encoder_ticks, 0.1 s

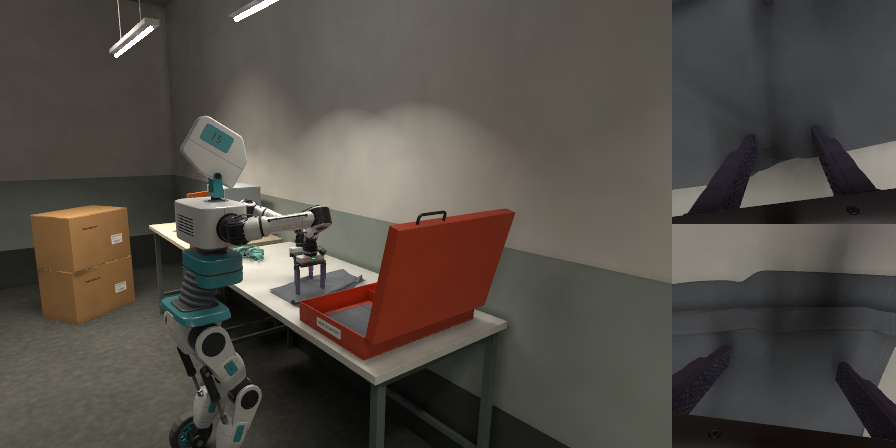R joints 101 32 -120 101 -85 65 158, 449 -151 835, 0 0 -100, -100 4 0, 128. L joints 89 10 -107 68 -79 67 -37, 531 9 829, 0 -14 -99, -100 4 0, 66. Torso joints 353. Base. Camera -685 -1692 1512, 63 75 -19, 77 -64 1
3198,2410,682,3201,1080,2786,3850,128,3064,2162,825,2820,1149,2810,1626,66,353,0,0,2048

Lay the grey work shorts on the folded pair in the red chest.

3190,2409,679,3199,1073,2779,3851,128,3056,2159,823,2813,1146,2804,1623,63,353,0,0,2048
